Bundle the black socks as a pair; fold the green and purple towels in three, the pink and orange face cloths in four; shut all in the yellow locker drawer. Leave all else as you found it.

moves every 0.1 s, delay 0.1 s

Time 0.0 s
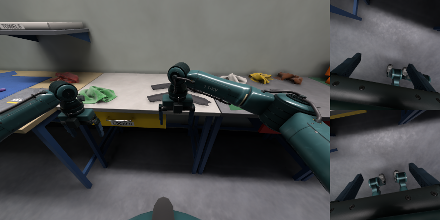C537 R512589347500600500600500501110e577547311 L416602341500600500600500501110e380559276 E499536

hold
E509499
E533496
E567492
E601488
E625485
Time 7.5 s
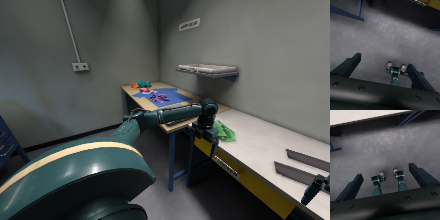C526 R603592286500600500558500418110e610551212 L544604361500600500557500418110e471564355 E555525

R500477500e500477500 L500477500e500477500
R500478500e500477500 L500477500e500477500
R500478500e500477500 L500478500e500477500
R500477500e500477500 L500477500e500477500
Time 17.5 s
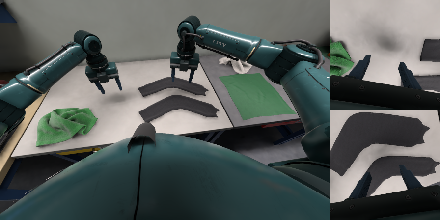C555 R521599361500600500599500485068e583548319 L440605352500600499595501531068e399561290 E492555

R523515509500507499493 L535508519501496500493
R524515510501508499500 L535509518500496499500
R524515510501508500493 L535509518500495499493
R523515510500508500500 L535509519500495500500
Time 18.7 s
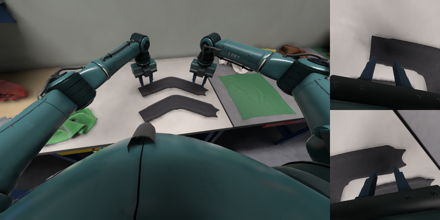C555 R544614371500600500591500459040e592553313 L476614371500600500589500546040e440557305 E492555

hold
R500502500 L500502500
R500508502 L500508503
R500514505 L500515506
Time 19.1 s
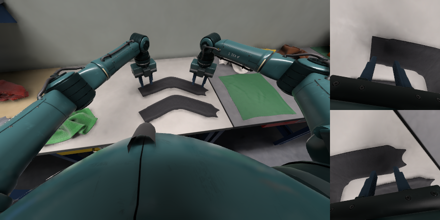C555 R544614371500600500591500459040e592553313 L476614371500600500589500546040e440558305 E492555

R500517506 L499518507
R500516506 L499516506
R500510503 L500510504
hold
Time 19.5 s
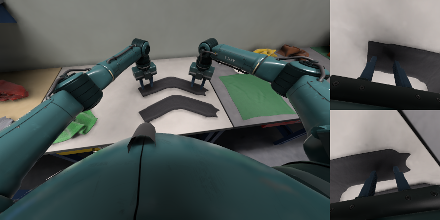C555 R544620373500600500591500459040e590556314 L476620374500600500589500546040e446558305 E492555

L500500500
hold
hold
hold
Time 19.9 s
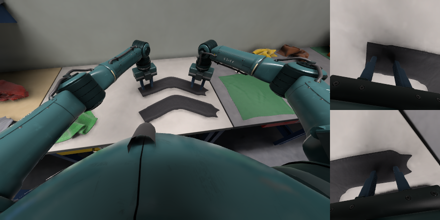C555 R544621374500600500591500459040e590556314 L476621374500600500589500546040e447558305 E492555

R500501500 L500501500
R500503500 L500503500
R500504500 L501504500
R500503500 L501503500
R500502500 L500502500
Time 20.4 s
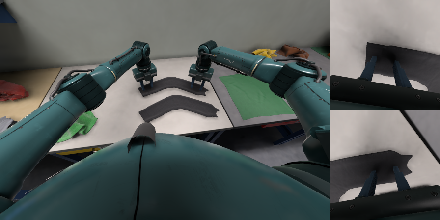C555 R544622374500600500591500459040e589556314 L476622374500600500589500546040e447558305 E492555

hold
hold
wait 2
R499502500 L500502500
R500503500 L500503500
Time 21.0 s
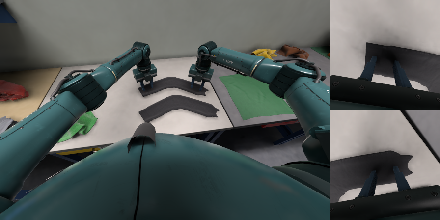C555 R544623374500600500591500459040e589557314 L476623374500600500589500546040e448558305 E492555

R500504500 L500504500
R500504500500501500500 L500503500
R500504500 L500503500
R500503500 L500503500
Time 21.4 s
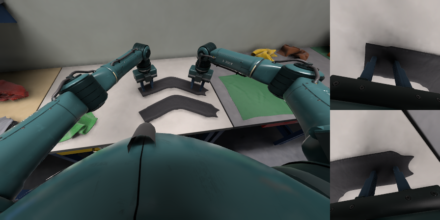C555 R544624374500600500591500459040e589557314 L476624374500600500589500546040e448559305 E492555

R500503500 L500503500
R500504500 L500504500
R500504500
hold
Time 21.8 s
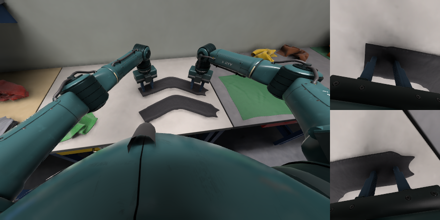C555 R544625374500600500591500458039e589558314 L476625374500600500589500546040e449559305 E492555

R500505500
hold
R500504500
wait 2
R500504500500500500495 L500504500500500500494
hold
L500503500
R501504500499500500497
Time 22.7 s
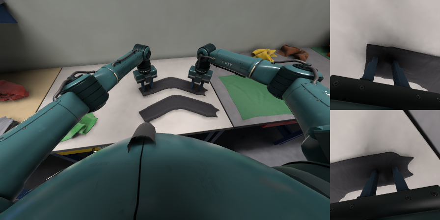C555 R544625374500600501591500458035e589558314 L476625374500600500589500546034e449559305 E492555

hold
L500504500
R501504500500500500497 L500504500499500500494
R501504500500500500497
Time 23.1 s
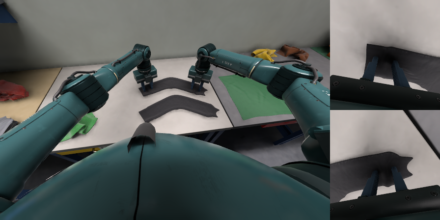C555 R544625374500600500591500458032e589558314 L476625374500600500589500546034e449559305 E492555

R501504500500500500497
L499503500
R501505500499500500496 L499503500500500500494
L499504500
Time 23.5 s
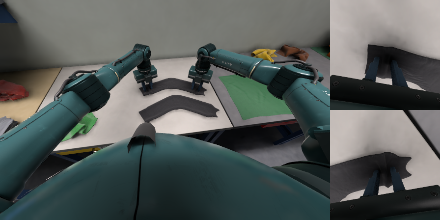C555 R544625374500600501591501459026e589558314 L476625374500600500589500546028e450558305 E492555

R501504500
R501504500500500499500
R500504500500500499494 L500504500500500500495
hold
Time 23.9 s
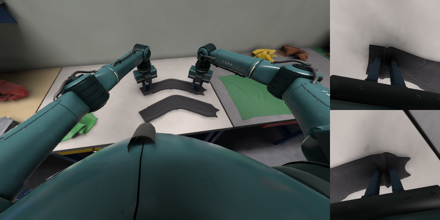C555 R544625374500600500591500459023e589558314 L476625374500600500589500546023e450559305 E492555

L499504499499499500497
hold
R501504500500500500494 L499504500500500500496
hold
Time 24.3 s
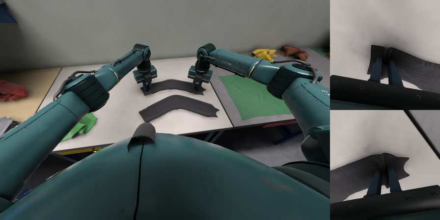C555 R544625374500600500591500459017e588558315 L476625374500600500589500546016e449559305 E492555

hold
hold
R502505499499500500496 L499504500499500500496
hold
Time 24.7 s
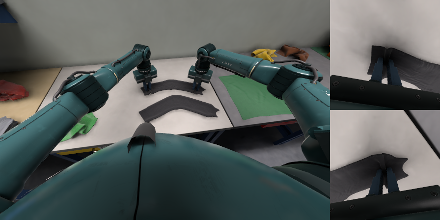C555 R544625374500600501591500459011e589558314 L476625374500600501589500546012e449559305 E492555

R501504500 L500504500
hold
R501505500500501499495
hold
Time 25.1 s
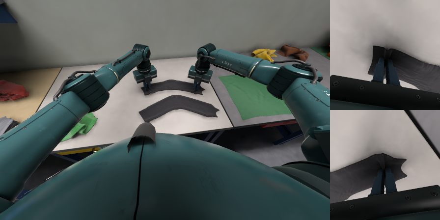C555 R544625374500600500591500459006e589558314 L476625374500600500589500546007e450559305 E492555

hold
R502504500499500500500
hold
hold
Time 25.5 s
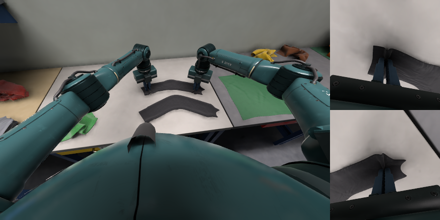C555 R544625374500600501591500458003e589558315 L476625374500600500589500546007e450559305 E492555

L500503500
hold
R502505500 L500504500
hold
hold
hold
hold
hold
hold
hold
R502504500
hold
hold
R502505500
hold
hold
hold
hold
hold
hold
hold
hold
R502504500
hold
hold
R502505500
L500503500
hold
L500504500
hold
hold
hold
hold
hold
hold
hold
hold
R502504500
hold
hold
R502505500
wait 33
L500501501
hold
L500501501500500500495
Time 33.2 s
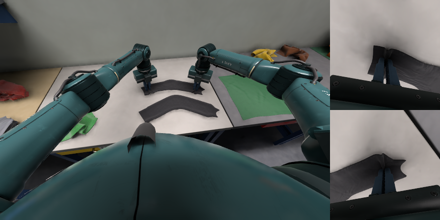C555 R544625374500600500591500458003e589558314 L476625375500600500589500546007e450558305 E492555

R502504499
L500501500500500500507
hold
hold
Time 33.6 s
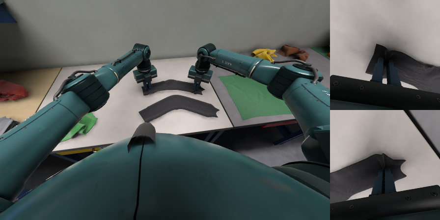C555 R544625374500600500591501458003e589558314 L476625374500600500589500546013e450558305 E492555

L500501500500500500494
L500501500500500500494
L500501500500500500494
hold
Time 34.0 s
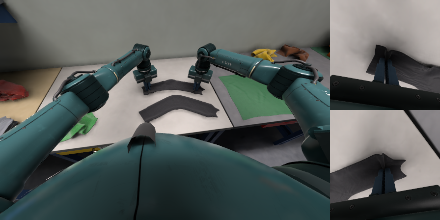C555 R544625374500600500591501458003e589558314 L476625374501600500589499546005e449559305 E492555

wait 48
R500492501 L502491502
R498481502 L504481503500499501500
R496473502500499500500 L505475502
R495474499 L504475499500499500500
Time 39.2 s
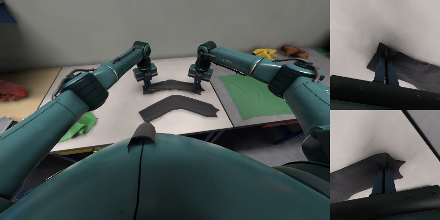C556 R544621374500600500591500458003e589556314 L477621375500600500589500546004e449557305 E492555

R496476495500498500500 L502476493500498500500
R497477490500497500500 L503477486500497500500
R498479485500497500500 L504480478500497500500
R499481482500497500500 L505482474499497500500
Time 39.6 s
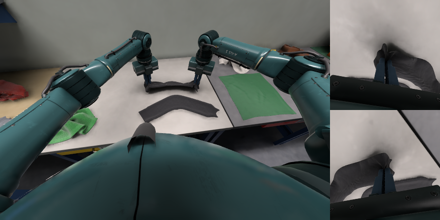C556 R542611372500600500592500461003e591552315 L478611372500600500587500549004e443556306 E492555

R500487480499497499500 L505487472499497500500
R502491479499497499500 L506492472499497500500e480507495
R503496478 L506496473
R505499478 L506500474
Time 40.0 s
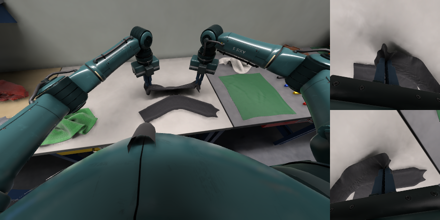C555 R542605364501600500594499465003e596550312 L480605361500600500585500552004e433560304 E492555

R506503476 L506503474500500500500
R506505474 L506505474
R506508471 L506508472
R506510472 L506510473
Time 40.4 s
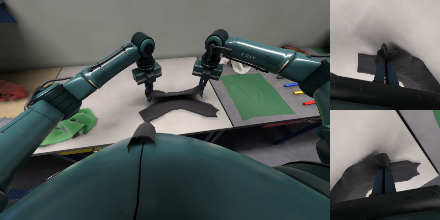C555 R544606354501600500594499465003e603550307 L483606350500600500585500553004e427565301 E492555

R504508481 L504507483
L501503494
hold
hold
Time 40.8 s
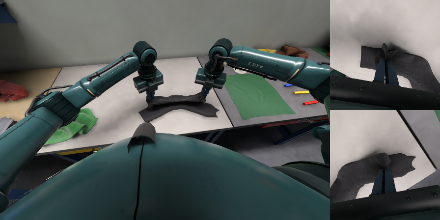C555 R546609346501600499594499465003e607551303 L484609343500600500585500553004e425569299 E492555

hold
hold
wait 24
R506503495 L497502494
R511505490501500500500 L494505489e487500497
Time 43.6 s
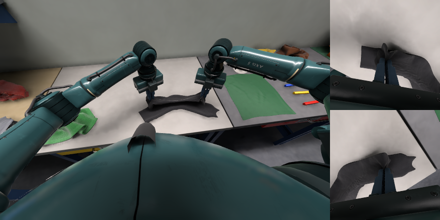C555 R546609346501600499594499465003e607551304 L484609343500600500585500553004e425569299 E492555

R511507488 L493507487e484497497
R508507490 L494507489e487498497
R506508493 L496508491e492502496
R505508494500500501500 L498509493
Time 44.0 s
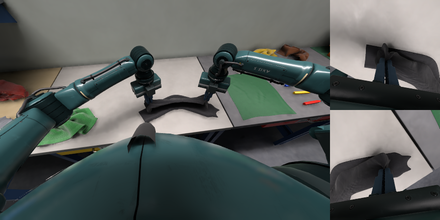C555 R550611342500600500594500465003e612551299 L482611338500600500585500553004e420568298 E492555

R501509496 L501509495
R498509498 L504509497
R494509499 L508509499
R491510499 L510509500
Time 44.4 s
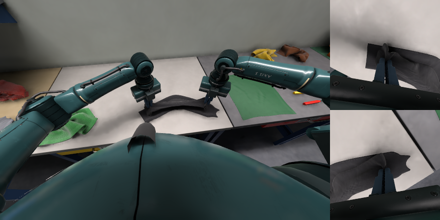C555 R550615340499600500594501465003e613552298 L482615336500600500585500553004e419570296 E492555

R490511498 L511510500
R491511498 L510511501
R495512499 L506512501
R498512500 L502512500
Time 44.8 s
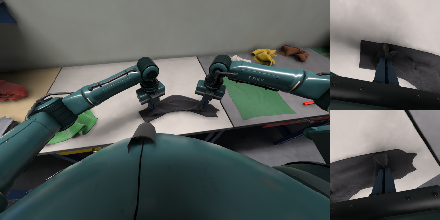C555 R547619340500600500594500465003e610555300 L487619336500600500585500553004e423572297 E492555

R500508500 L500508500
L500503500
hold
hold
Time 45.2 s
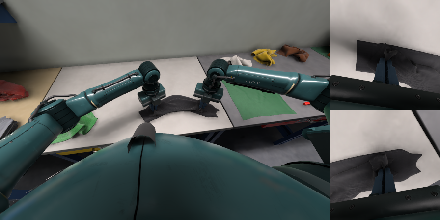C555 R546622340500600500594501465003e610556300 L487622336500600500585500553004e424573296 E492555

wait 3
R503500499 L497500498
R507500497 L493500496
R509500496 L492500495
R508500497500500500510 L492501496500500500507
